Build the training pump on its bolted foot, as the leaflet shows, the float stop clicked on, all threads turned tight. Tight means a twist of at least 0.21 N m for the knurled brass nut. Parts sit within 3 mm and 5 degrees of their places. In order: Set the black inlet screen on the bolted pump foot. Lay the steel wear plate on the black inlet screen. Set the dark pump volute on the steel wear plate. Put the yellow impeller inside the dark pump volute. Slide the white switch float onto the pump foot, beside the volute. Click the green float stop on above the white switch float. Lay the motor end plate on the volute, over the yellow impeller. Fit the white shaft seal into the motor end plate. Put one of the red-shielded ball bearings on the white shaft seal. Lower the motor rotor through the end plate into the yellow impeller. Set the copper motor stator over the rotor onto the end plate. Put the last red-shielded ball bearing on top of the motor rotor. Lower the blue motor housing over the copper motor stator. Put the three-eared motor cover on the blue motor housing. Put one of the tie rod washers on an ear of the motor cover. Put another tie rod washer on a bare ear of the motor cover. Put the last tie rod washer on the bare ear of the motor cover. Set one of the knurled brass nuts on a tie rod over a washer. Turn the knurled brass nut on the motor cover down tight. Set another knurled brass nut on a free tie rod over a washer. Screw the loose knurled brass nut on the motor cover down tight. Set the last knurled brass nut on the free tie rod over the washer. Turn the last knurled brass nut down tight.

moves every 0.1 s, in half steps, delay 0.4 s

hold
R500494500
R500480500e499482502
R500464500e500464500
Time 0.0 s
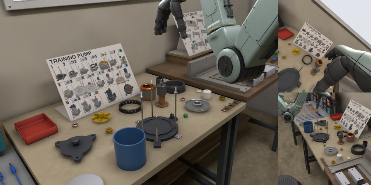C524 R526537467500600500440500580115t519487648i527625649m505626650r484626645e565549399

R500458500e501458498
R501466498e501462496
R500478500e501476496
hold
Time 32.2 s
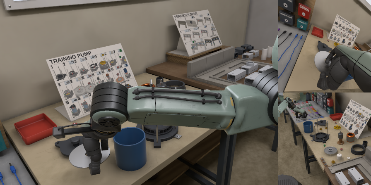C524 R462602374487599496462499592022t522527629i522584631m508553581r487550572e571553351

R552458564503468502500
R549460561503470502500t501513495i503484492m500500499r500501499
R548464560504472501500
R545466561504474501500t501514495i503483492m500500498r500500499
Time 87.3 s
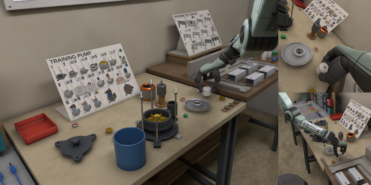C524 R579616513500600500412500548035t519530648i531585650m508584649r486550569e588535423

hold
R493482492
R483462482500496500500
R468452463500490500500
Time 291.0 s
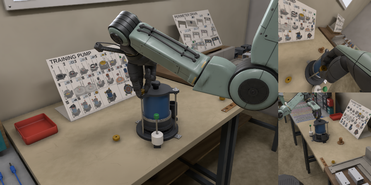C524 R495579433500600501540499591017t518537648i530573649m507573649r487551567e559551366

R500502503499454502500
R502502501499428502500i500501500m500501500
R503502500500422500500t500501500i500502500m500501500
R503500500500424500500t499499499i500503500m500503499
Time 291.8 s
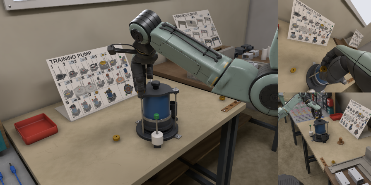C524 R495579434500600500481500598023t519533649i531576649m506575649r487551567e572553361

R501500498500434503500t500501500
R503500500499436502500
R502500501500434500500i500501500m501501500r500498504
R500502500500432500500r500498505
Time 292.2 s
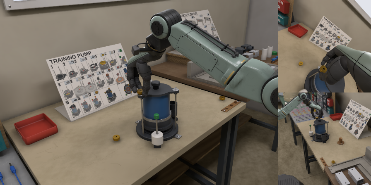C524 R495579434500600500436500577025t518532648i531576649m506577649r487551567e577553359

R500500500497430500500i500501500
R500500500497426500500r500500503
R500500500500422500500t501500500m501500500r500499504
R500500500498418499500t501501501i500501501r500499505
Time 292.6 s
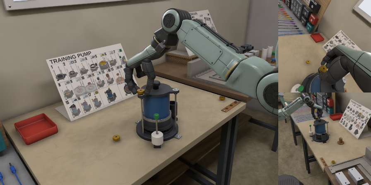C524 R495580434500600501407500536025t518533648i531577649m507578649r487550571e574553363

R500498500498418499500m501501501r500499505
R500498500497448500500
R502500501498482499500r500500502
hold
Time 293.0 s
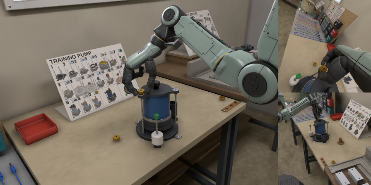C524 R496580433500600501403500478026t519533648i531578650m508578649r487548576e567550376

R501498498498500499500t500503500i500497500m500497500r500500501
Rt500506500i500494500m500494500
Rt500506500i500494500m500494500
Rt500503499i500498499m500498499
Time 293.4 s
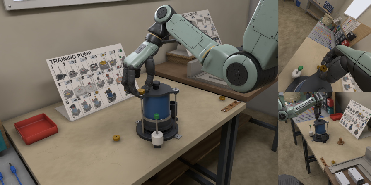C524 R496580434500600500411500455026t519534649i531578650m508579650r487548579e564548382

Rt501515495i499493497m499494496r500500498
Rt503528490i498487495m499488494r500500496
R500500500500506500500t504536485i497482493m499484492
R498500499500538500500m500485493r500500496
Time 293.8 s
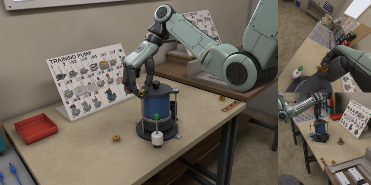C524 R496579434500600500410500455021t519535650i531575651m508575651r487548580e564548383

R498500499500570500500t503534486r500500497
R498500499502582501500r500500497
R497500500502580501500r500501497
R497500500500576500500
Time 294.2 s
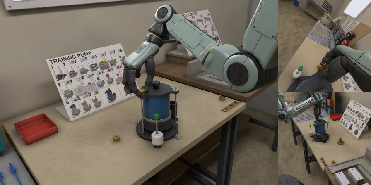C524 R496580434501600499406500467017t520538648i532574650m508574649r487548575e566549380

R498500503500572500500t507534486m498484493r500501497
R498500503503570500500
R498500503503568500500t508534486r500501497
R498500503502566501500
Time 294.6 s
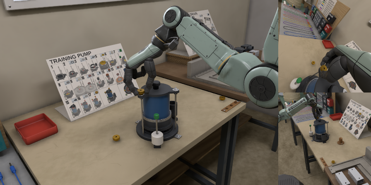C524 R496580433500600499404501527017t517538648i531573649m509575649r487549571e573553366

R498500503502564501500
R498500503501564498500t509534486r500502499
R498500503501566498500
R499500504501566498500
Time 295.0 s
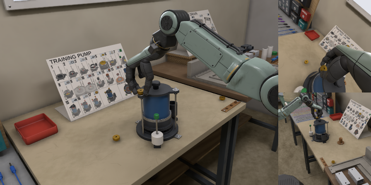C524 R496580433500600499430500571016t517538648i532573649m507574649r487550568e577553359

R499500504501568498500
R499500504500558500500t512535486
R499498504500530500500
hold
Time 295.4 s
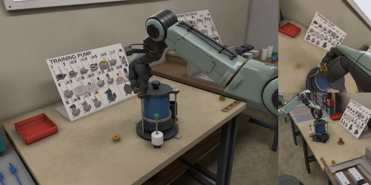C524 R495580433499600500471500596016t515538648i532572649m507574649r487552567e575553360

R499500504500502497500t516534486
hold
Rt517535486i496484495m500486494
Rt510520494i497491497m500492497
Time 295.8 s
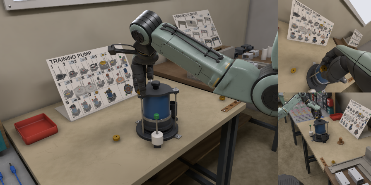C524 R495580433499600501497499600015t512539648i532572649m507573649r487552567e570553361

Rt501502500i500499500m500499500
Rt499500500i500500499m500501500
Rt500500499i500501500
Ri500502500m500501500
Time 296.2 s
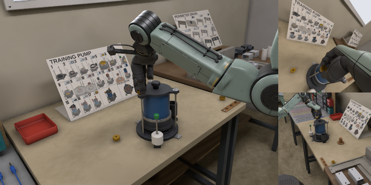C524 R495580433500600501497499600015t513538648i532572649m507573649r487552567e570553362

R500500500t502501500m500502500
Rt502499500i500504500m500504500
Ri500503500m500502500
Ri500501500
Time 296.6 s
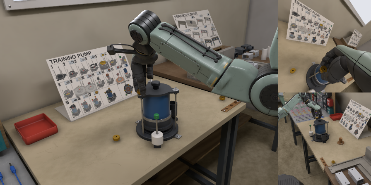C524 R495580434500600500498500600020t511535648i532574649m507575649r487552567e570553362

Rm500499500
R500494500
R500478500
R498466499t503496500i500504500m500504500r500498503
R494462501500498500500t505493500i499508500m501508500r500497507
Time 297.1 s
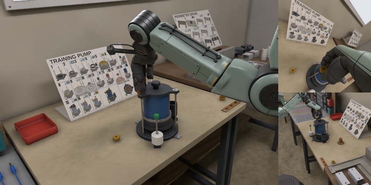C524 R495579434500600500498500600024t512533648i532576649m507577649r487552567e570553362

R487470500500494500500t505493501i499508501m501508501r500497508
R480486500498492499500t503496501r500498507
R467508498498486499500i500502500r500500505
R451530496500476500500t501500500i500501500r500500504
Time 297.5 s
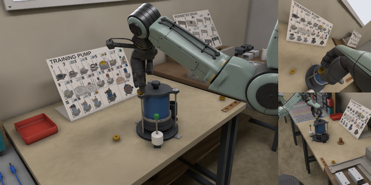C524 R495573434500600501497499600031t515530648i532580649m507581649r487550570e567552363

R442550492500470500500
R442562484500466500500
R447572481502464501500
R455580479502464501500
